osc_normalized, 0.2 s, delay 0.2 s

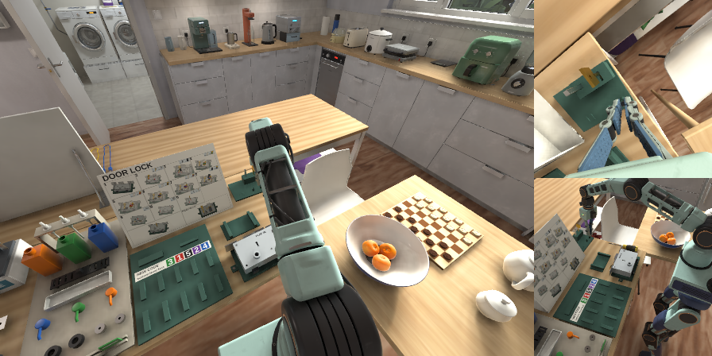R 688 -143 57, 0 1 -100, -23 -97 -1, 9. Base. Camera -3 104 771, 67 -27 -69, -37 -93 0

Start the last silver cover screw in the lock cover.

[-0.182, 0.102, 0.076, 0.000, -0.009, 0.473, 1.00, 0.000, 0.000, 0.000]
